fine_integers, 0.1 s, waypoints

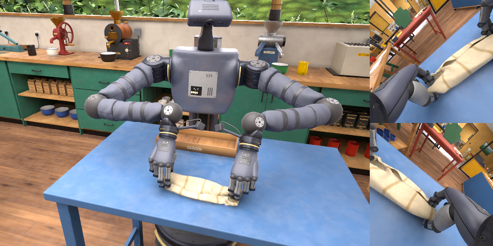R 529 -70 15, 2 0 -100, 100 -7 2, 36, tips 15 17 124, 24 67 126, 6 67 125, -10 40 66, -21 39 60. L 555 149 16, 2 0 -100, -98 21 -2, 17, tips 15 -27 125, 24 -60 126, 6 -58 125, -10 -40 66, -21 -40 59. Base. Camera 1195 75 533, -90 -12 -42, -15 99 2
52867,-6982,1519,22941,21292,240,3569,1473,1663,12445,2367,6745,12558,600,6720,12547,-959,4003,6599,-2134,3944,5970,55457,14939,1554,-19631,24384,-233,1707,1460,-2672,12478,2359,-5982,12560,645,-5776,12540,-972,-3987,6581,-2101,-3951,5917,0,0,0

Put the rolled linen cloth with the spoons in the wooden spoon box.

52808,-6979,1401,22946,21271,239,2541,1479,2181,12441,2367,6145,12558,600,6220,12547,-961,4003,6606,-2098,3961,5893,55409,15021,1438,-19631,24372,-244,624,1460,-3372,12478,2359,-5382,12560,644,-5276,12540,-975,-4079,6600,-2133,-3957,5791,-25,0,-1
